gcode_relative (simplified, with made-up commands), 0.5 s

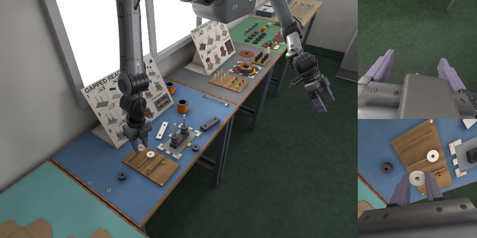R 113 -674 118, 0 0 -100, 12 99 0, 32. L 563 -1 175, 71 0 -71, 0 -100 0, 94. Base. Camera 647 -1016 799, -52 54 -66, 73 68 -1

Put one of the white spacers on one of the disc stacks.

T1 G91 G1 X6.2 Y105.9 Z37.7 A0.0 B0.0 C0.0 S29.6
